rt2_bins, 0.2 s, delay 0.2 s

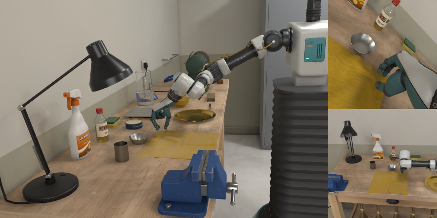R 357 -681 923, 0 0 -100, 0 -100 0, 19, tips 16 30 124, 25 65 126, 5 64 125, -10 41 64, -21 39 58. Camera 1642 -343 1362, -94 -24 -26, -23 97 -6

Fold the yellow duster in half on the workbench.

0 128 128 128 128 128 128 184 127 128 128 127 127 127 129 127 128 128 127 129 128 128 128
